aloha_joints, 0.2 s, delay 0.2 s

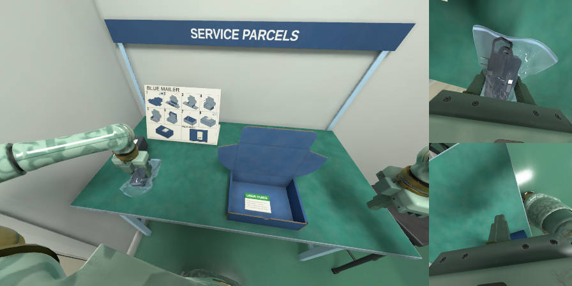R joints 48 64 -40 106 115 -123 -15, 438 -388 157, 0 0 -100, -100 0 0, 0. L joints 42 76 -55 114 100 -94 78, 373 404 82, -1 1 -100, 25 -97 -1, 56. Torso joints 349. Base. Head 16 45. Camera 140 23 589, 68 20 -70, 28 -96 0
[0.725, 1.335, -0.953, 1.981, 1.742, -1.639, 1.364, 0.51, 0.836, 1.112, -0.704, 1.844, 2.004, -2.149, -0.269, 0.00, 0.349, 0.000, 0.000, 0.000, 0.280, 0.780]

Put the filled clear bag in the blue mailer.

[0.844, 1.302, -0.940, 2.168, 1.887, -1.869, 1.479, 0.47, 0.836, 1.112, -0.703, 1.843, 2.004, -2.149, -0.270, 0.00, 0.349, 0.000, 0.000, 0.000, 0.278, 0.780]
